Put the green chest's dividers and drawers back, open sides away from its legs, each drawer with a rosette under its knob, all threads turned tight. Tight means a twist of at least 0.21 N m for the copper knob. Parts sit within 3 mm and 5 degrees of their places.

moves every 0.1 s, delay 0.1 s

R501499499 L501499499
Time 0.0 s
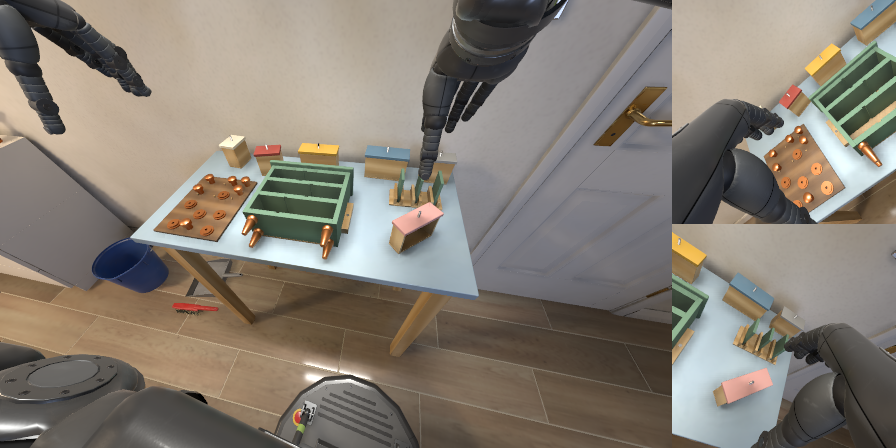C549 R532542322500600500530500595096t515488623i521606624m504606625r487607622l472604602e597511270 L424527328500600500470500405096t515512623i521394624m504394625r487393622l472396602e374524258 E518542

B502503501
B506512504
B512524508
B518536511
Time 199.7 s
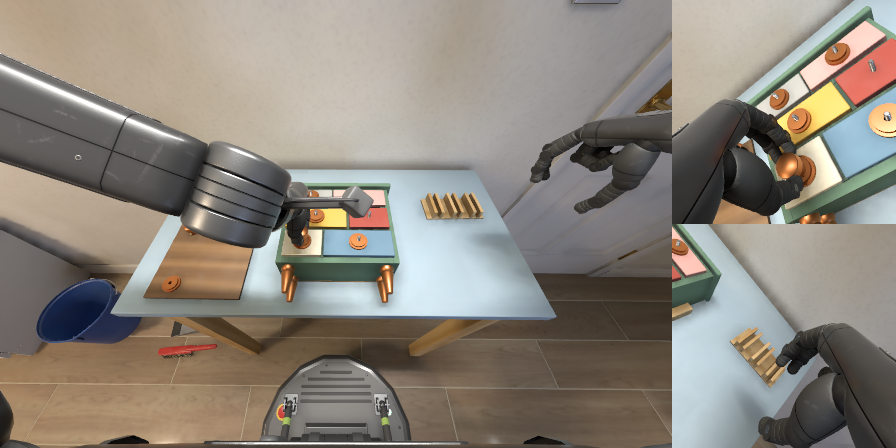C553 R588560315500600500466500594054t515512625i524581625m506582625r490540566l478539559e640546238 L486583310500600499491499400020t516471624i523436625m505437625r490460558l479460553e413502286 E500546

L499500500501549499500r499499498l500499499e458520481
L500499499500545499500
L500499499500541500500
L500499500500539500500t500484495i499508498m501508497r500498499l500499499
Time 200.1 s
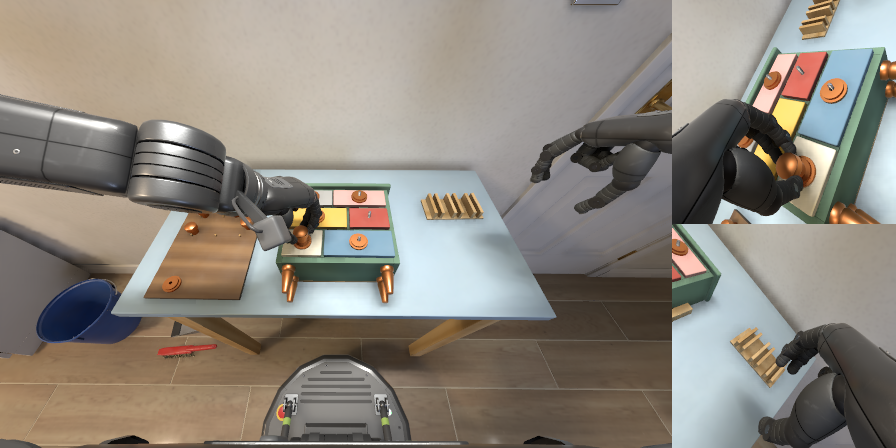C553 R588560315500600500466500594054t515512625i524581625m506582625r490540566l478539559e640546238 L486584310500600500430500429020t515471624i523436625m505437625r490459556l478459552e395511279 E500546

L499499500500538500500t500483495i499509498e484537507
L499500500500539500500e486552515
Re499500500 L499500500500542500500e494559520
L499500499500544500500e504554523
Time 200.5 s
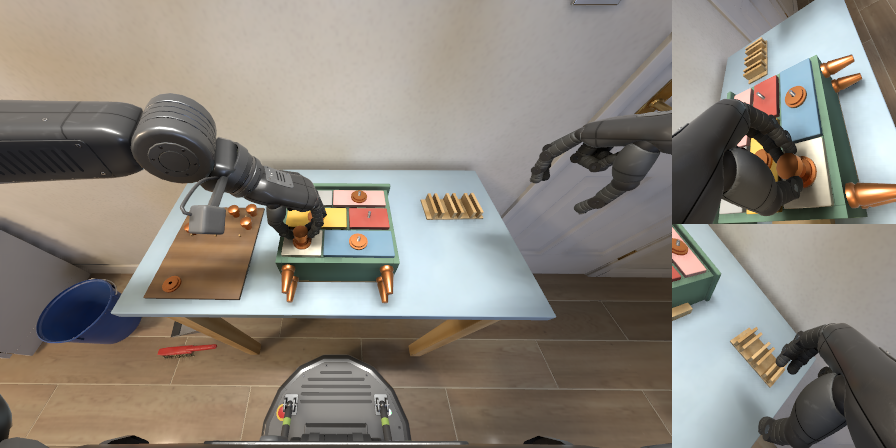C553 R588560315500600500466500594054t515512625i524581625m506582625r490540566l478539559e640546238 L486584310500600500403500475020t515471624i523436625m506437625r490457556l478458551e389526281 E500546

L499500499500550500500t500481494m500509496e516546527
L499500499500557500500
L500499499500561500500e538515532
L500499499500562500500i499509497
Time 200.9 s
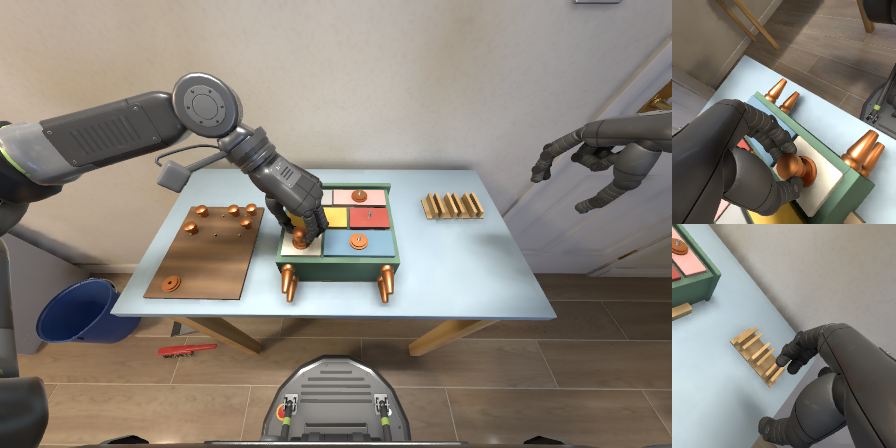C553 R588560314500600500466500594054t515512625i524581625m506582625r490540566l478539559e640546237 L486583310500600500411500546020t515471624i524436625m507437625r490457556l478458551e394544291 E500546

L500500499500562500500e548500529
L499500499500558500500e547496524
L499499499501538500500
hold
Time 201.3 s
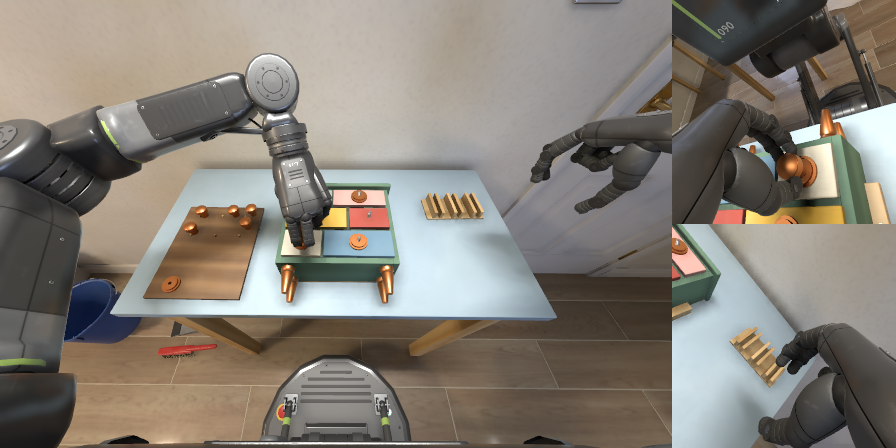C553 R588560315500600500466500594054t515512625i524581625m506582625r490540566l478539559e640546237 L486584310500600499473501596020t515471624i524436625m507437625r490457556l478458551e412545303 E500546

hold
hold
hold
Lt501485496i499506499m499507498
Lt500495499i500502499m500502499
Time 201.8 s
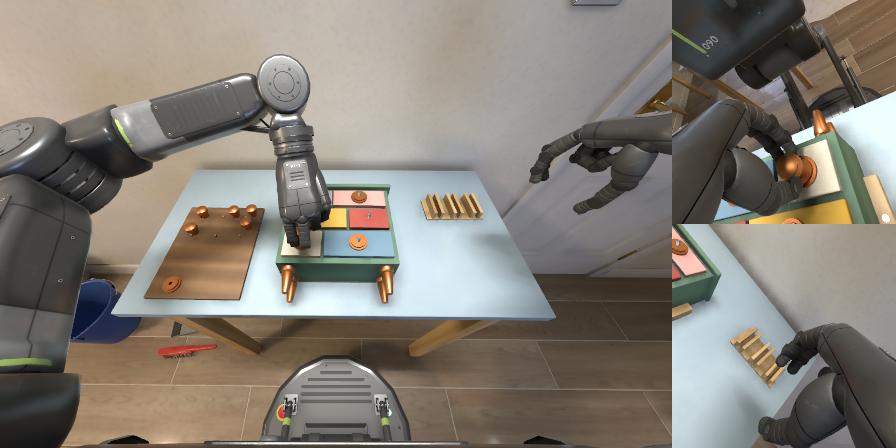C553 R588560315500600500466500594054t515512625i524581625m506582625r490540566l478539559e640546237 L486584310500600500478500598020t515471624i524436625m507437625r490457556l478458551e415545304 E500546

L499499499500496500500t500501500i500499500m500499500
L499499499500489500500t500501500i500499500
L499499499500471500500t500502500i500498500m500498500e478498490
L499499499500454500500t500502500i500498500m500498500
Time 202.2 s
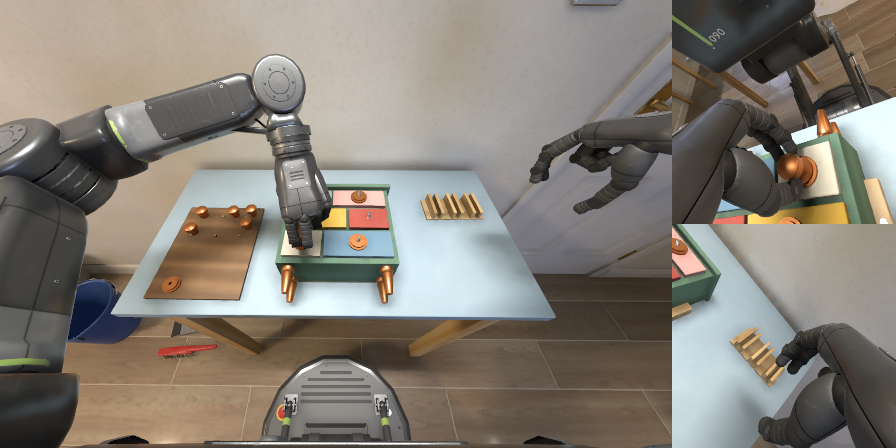C553 R588561315500600500466500594054t515512625i524581625m506582625r490540566l478539559e640546237 L486584310500600500468500595024t514474624i524435625m507435625r490457556l478458551e413545304 E500546

L498499499500444500500t500503500i500497500m500497500e455494474
L498499499500442500500i500498500
L499499499501440500500t501501500m500498500r500502504l500501504
L499498499501442499500i499499500m500498500r500501504l500501503e466482468
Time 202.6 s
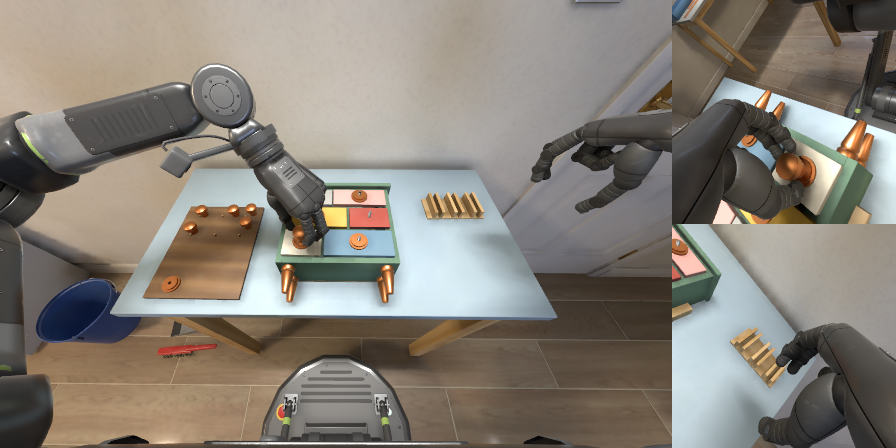C553 R588560314500600500466500594054t515512625i524581625m506582625r490540566l478539559e640546237 L486584310499600500411499545029t514476624i524432625m507432625r490457556l478458551e398543294 E500546

L499498499501447499500t501499500r500502507l501502506e474474471
L499498499500453499500r500501504l500500503
L500499499500457499500r500500503l500500503
L500499499500458499500r500500502l500500502
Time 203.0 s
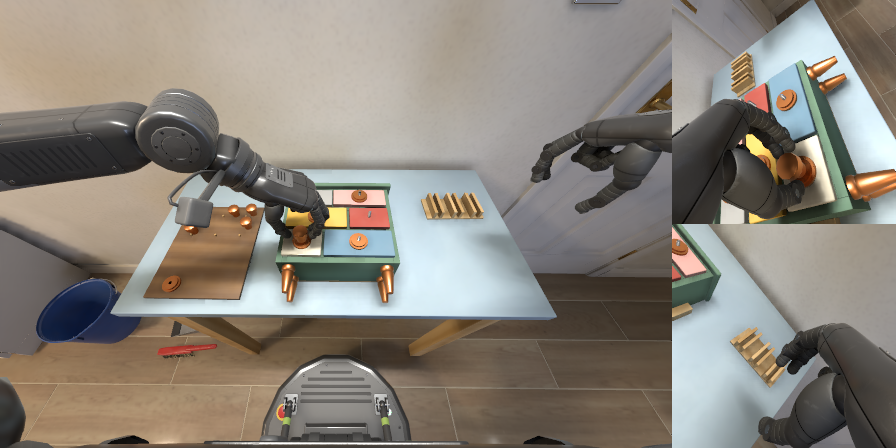C553 R588560315500600500466500594054t515512625i524581625m506582625r490540566l478539559e640546238 L486583310499600500403499475030t515476624i523431625m507430625r490459563l478460557e388534283 E500546

L500499499500458500500r500500502e507475498
L499499500500457500500r500500502e515471503
L499499500500455500500r500500502l501500501
L500499500500452500500e533474517
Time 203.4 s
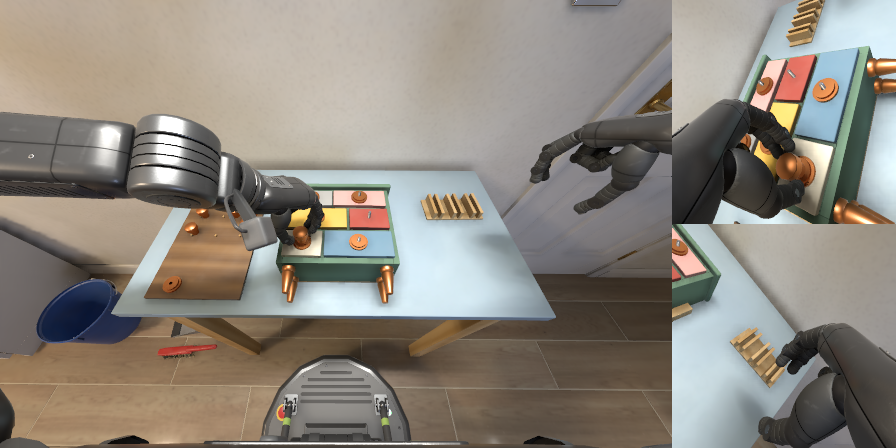C553 R588560315500600500466500594054t515512625i524581625m506582625r490540566l478539559e640546238 L485584310500600500434500425030t515475624i523431625m507430625r490459565l478460558e390525282 E500546

L500499500500448500500
L500499501500444500500l500501501e557471524
L500499500500442500500
L499499500500441501500e564478518
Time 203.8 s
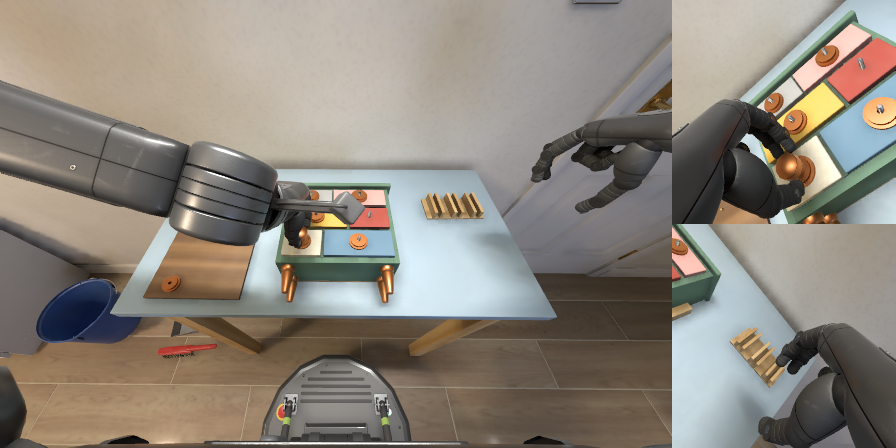C553 R588560315500600500466500594054t515512625i524581625m506582625r490540566l478539559e640546237 L486583310501600500502500400030t515475624i523431625m507430625r490459566l479461560e406514290 E500546

L499500499500441501500
L499499499500441501500e555483506
L499499499499442500500e548484500
L499499499500445500500e539486497
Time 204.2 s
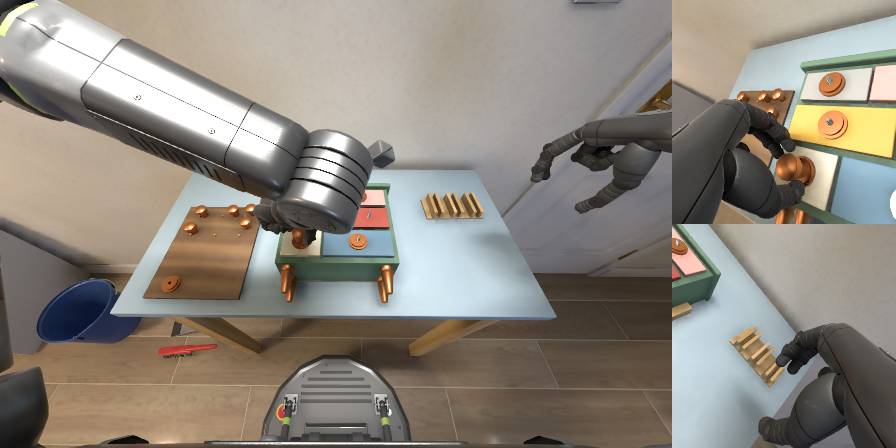C553 R588560315500600500466500594054t515512625i524581625m506582625r490540566l478539559e640546237 L485583310500600500575500434030t515475624i523431625m507430625r490459566l478461560e430507296 E500546

L499499499500465500500
L499499499500486500500
hold
hold
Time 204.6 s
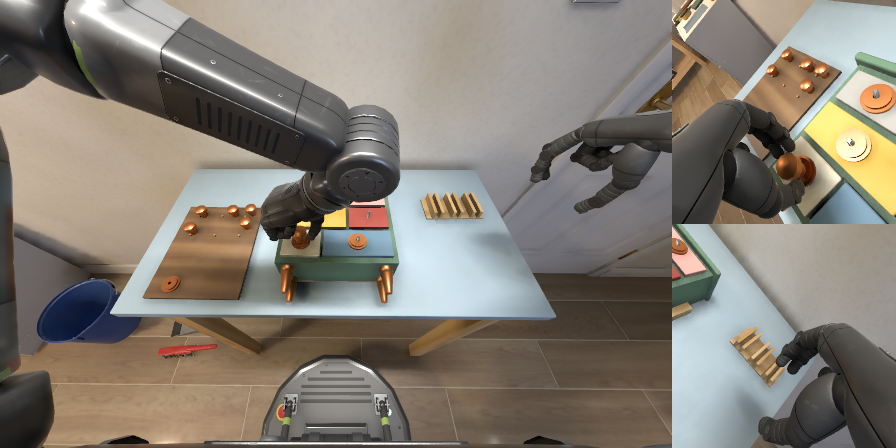C553 R587560315500600500466500594054t515512625i524581625m506582625r490540566l478539559e640546238 L485583310500600500595500470030t515475624i523431625m507430625r490459566l478461560e439503295 E500546

hold
Lt500495500i500504500m500505500
hold
Li500504500m500505500
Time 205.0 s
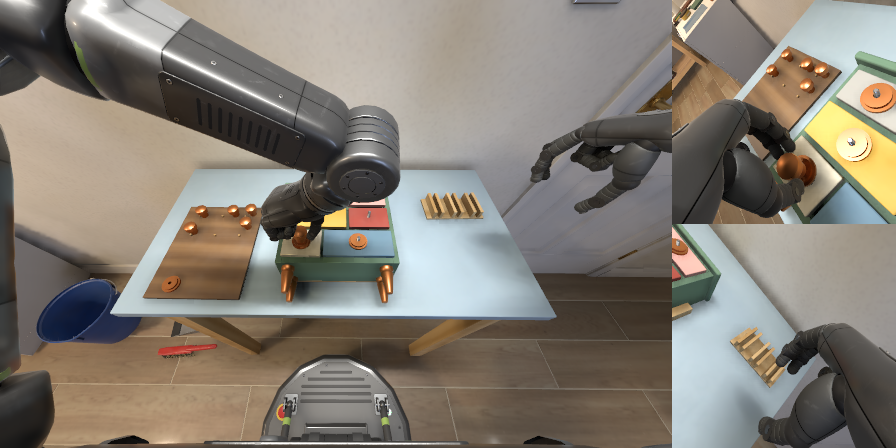C553 R588560315500600500466500594054t515512625i524581625m506582625r490540566l478539559e640546238 L485583310500600500595500470025t515473624i523433625m507433626r490459566l478461560e439503295 E500546

L499499500500501500500t500501500i500505500m500501500
L499499500500503500500t500496499i500501500m500503499
L499500499500507500500t501488497i499504499m499506498r500500498l501499498
L499500499500517500500t502481495i499506498m499508497r500500497
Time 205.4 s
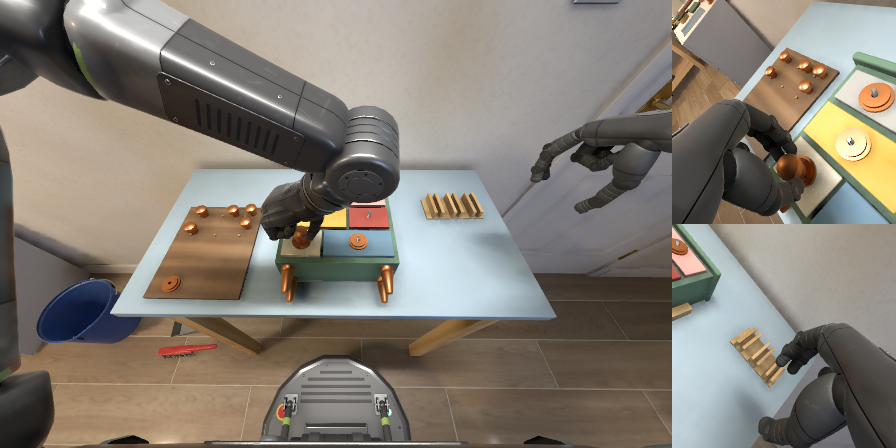C553 R588560315500600500466500594054t515512625i524581625m506582625r490540566l478539559e640546238 L485583310500600500594500467023t515473624i524435626m507435626r490459566l478461560e439503295 E500546

L499499500500528500500i499507498l501500497e488496496
L499499500500543500500t501482495i499508498m500509497r500500497l501500497
L499499500500554500500r500500497
L499500499500560499500i499509497r500500497l500500498e450506490
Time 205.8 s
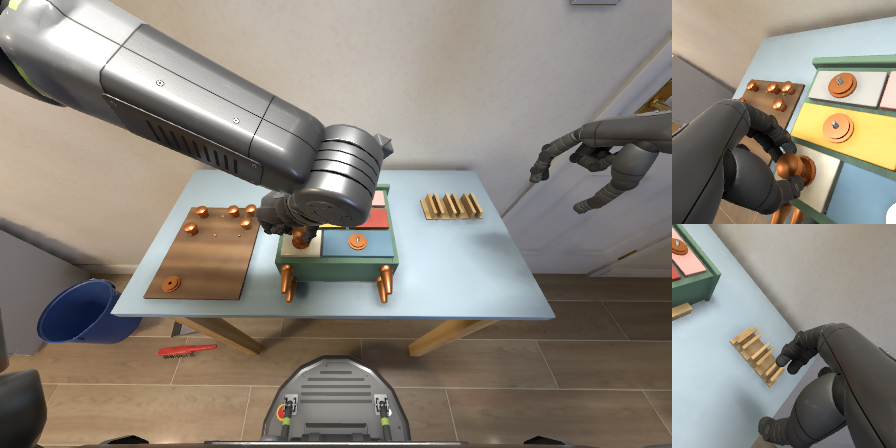C553 R587560315500600500466500594054t515512625i524581625m506582625r490540566l478539559e640546238 L485584310500600500569500428020t516471624i523435625m506436625r490459562l479461556e434503294 E500546

L499500500500561499500t501480494i499510497m500509496r500500497l500500498
L499500500500561500500l500500498
L499499499500561500500t500480493i499509497r500499497l500499498e436528480
L499499499500556500500l500499498e446522476
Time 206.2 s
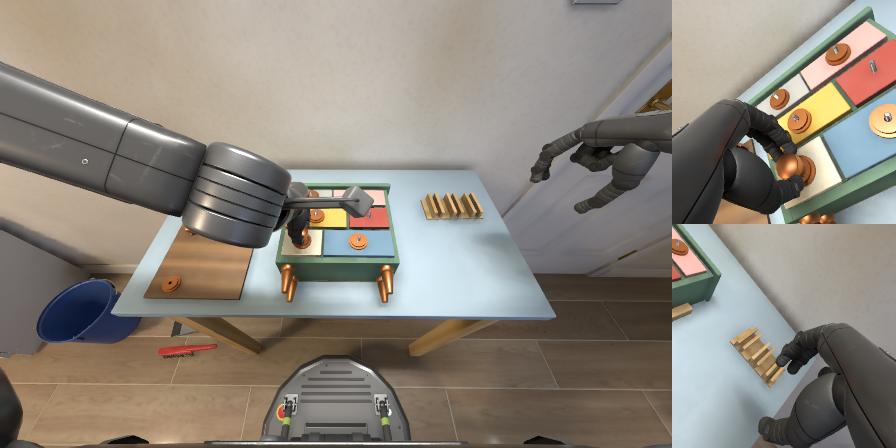C553 R588560315500600500466500594054t515512625i524581625m506582625r490540566l478539559e640546238 L486584310500600499491499400020t516471624i524436625m506436625r490460559l479460554e411508289 E500546

L499500500500550500500
L500499500500544500500r499499498l500499499e470519485
L500499500500542499500
L499500500500540499500
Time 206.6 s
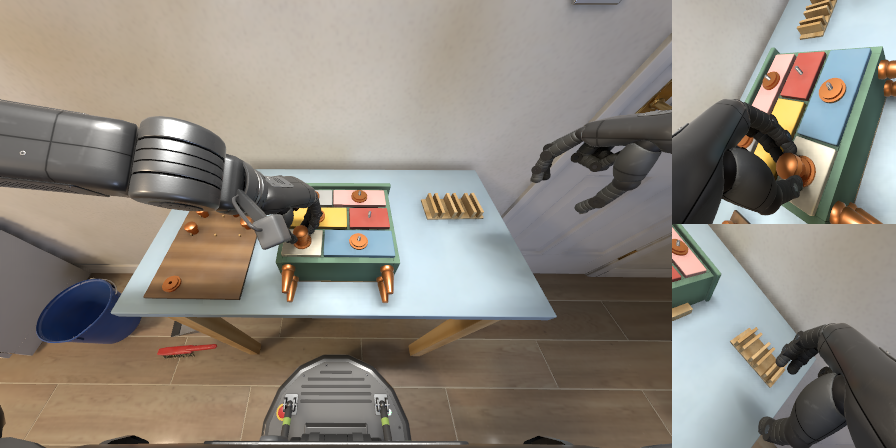C553 R588560315500600500466500594054t515512625i524581625m506582625r490540566l478539559e640546237 L486583310499600500429499429020t515471624i524436625m506436625r490458557l478459552e393517281 E500546

L499500500500539499500e490526503
L500499500501541500500e494538512
L500499500501543500500
L499500500500546500500
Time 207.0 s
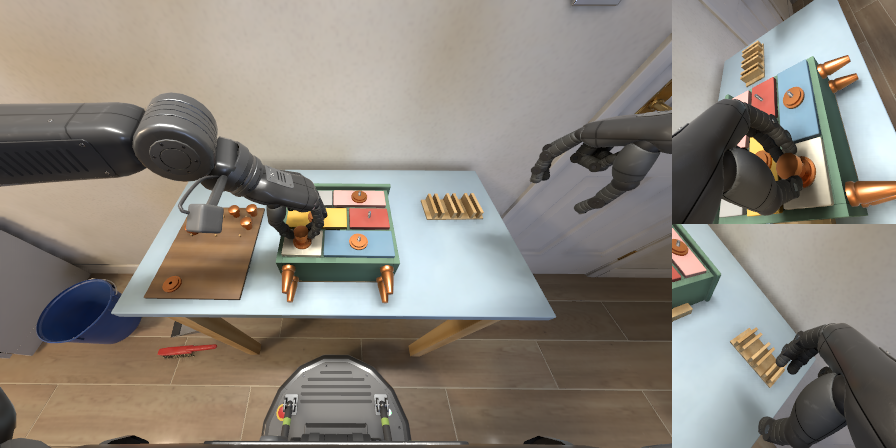C553 R588560315500600500466500594054t515512625i524581625m506582625r490540566l478539559e640546238 L486584310500600500402500478020t515471624i524436625m506436625r490458556l478459551e388528282 E500546

L499500500500550500500
L500500499500555500500
L500499499500559500500e537514532
L500499499500561500500
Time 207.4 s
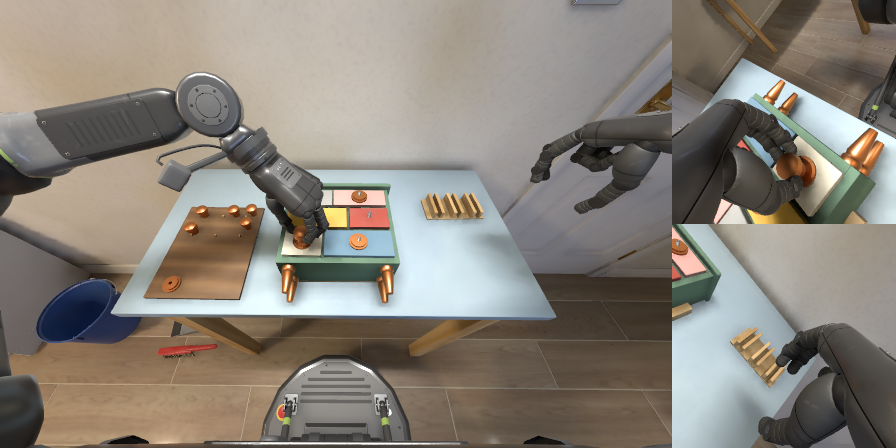C553 R588560315500600500466500594054t515512625i524581625m506582625r490540566l478539559e640546237 L486584310500600500412500548020t515471624i524436625m506436625r490458556l478459551e395539291 E500546

L500500499500561500500e549505530
L500500499500557501500
L500499499501536501500
hold
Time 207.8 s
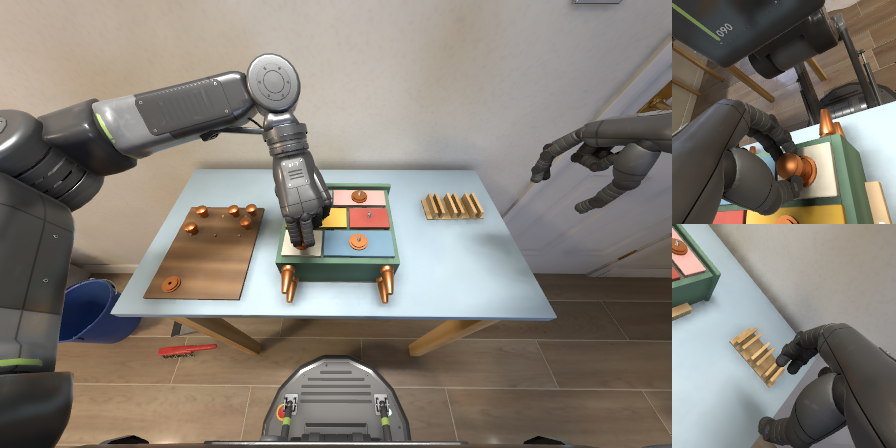C553 R588560315500600500466500594054t515512625i524581625m506582625r490540566l478539559e640546237 L486584310501600499473501596020t515471624i524436625m506436625r490458556l478459551e412542302 E500546

hold
hold
hold
Lt500487497i499506498m500506498
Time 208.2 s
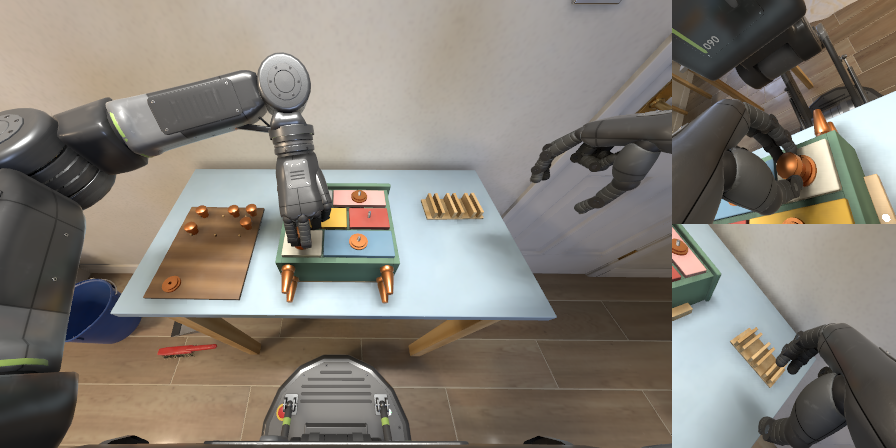C553 R588560315500600500466500594054t515512625i524581625m506582625r490540566l478539559e640546237 L486584310500600500478500598020t516470624i524436625m506436625r490458556l478459551e415543304 E500546

Lt500497500i500502500m500502500
L499499499500496500500t500501500i500499500m500499500
L499499499500489500500t500501500i500499500m500499500e492496496
L498500499500471500500t500501499i500498499m500498499
L498499499500454500500t500502500i500497500m500497500
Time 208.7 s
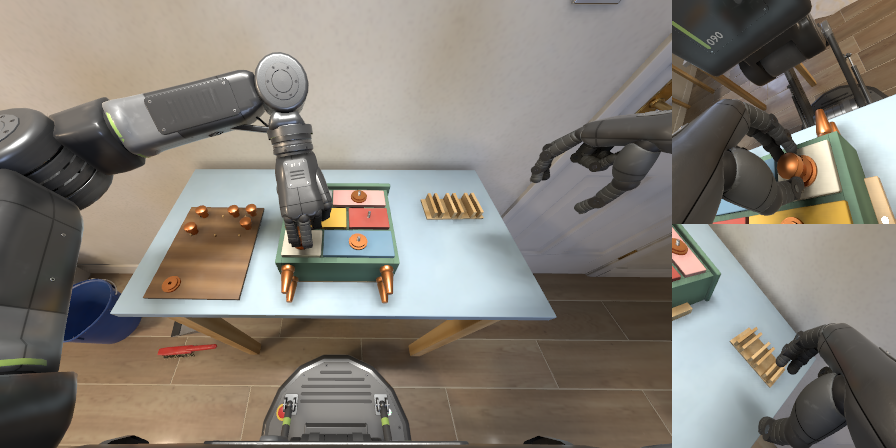C553 R588560315500600500466500594054t515512625i524581625m506582625r490540566l478539559e640546237 L486584310500600500472500596024t516473625i524434625m506434626r490458556l478459551e413542303 E500546

L498499499500444500500t500502500i500497500e456495474
L499499499500442500500t500502500i500499500
L499499499501441500500m500499500r500502503l500501503e461485468
L499499499501443499500i499500500r500502506e468480468
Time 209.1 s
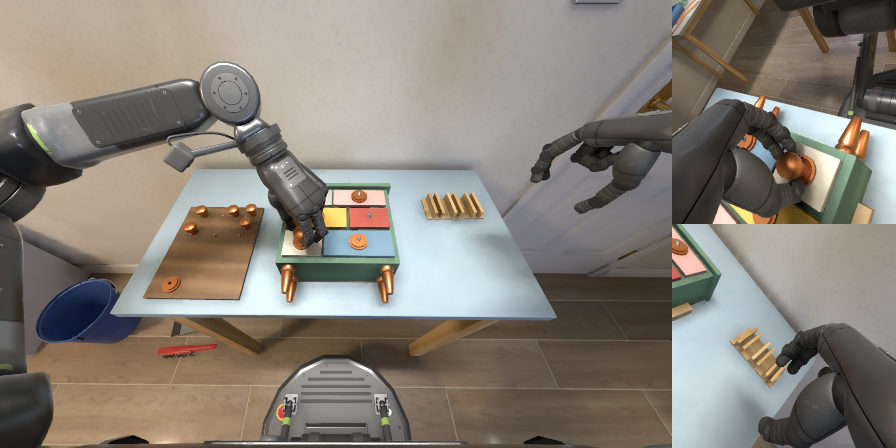C553 R588560314500600500466500594054t515512625i524581625m506582625r490540566l478539559e640546237 L486584310499600500415499553028t515475624i524431625m506432625r490458556l478459551e398540294 E500546

L500498499501448499500r500500505e477474472
L500498499500455499500r500500503l501502503e487471478
L499499499500459499500r500500502l501502503
L499500499500459499500r500500502l501501503
